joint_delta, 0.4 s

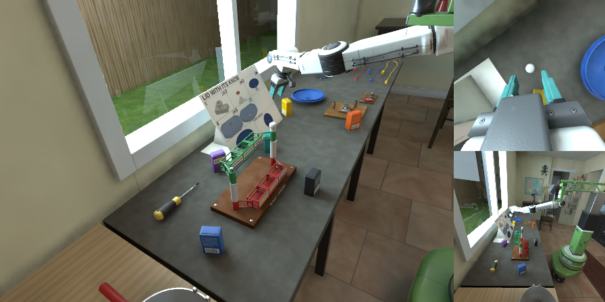R joints -19 72 82 44 -67 -61 -13, 1042 -107 91, 37 -9 -92, -24 -97 0, 49. Torso joints 460. Base. Camera 302 997 622, 61 -58 -54, -73 -67 -10

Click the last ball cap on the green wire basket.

R512481495471509523514500 T501 B500500500
